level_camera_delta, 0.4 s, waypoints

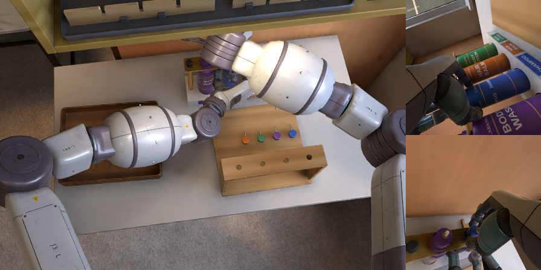R 78 972 589, -1 100 1, 50 0 87, 23, tips 22 38 152, 31 81 154, 6 82 154. L 82 1030 585, -12 26 96, -99 0 -13, 27, tips 21 -26 153, 22 -91 154, 8 -55 79. Base. Camera 1195, 0 94 34, 100 0 0

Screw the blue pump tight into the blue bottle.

R501500499500502499485t502524492i499484495m501490497 L500500500500500500485t504463489i506536489m500500500 B500500500
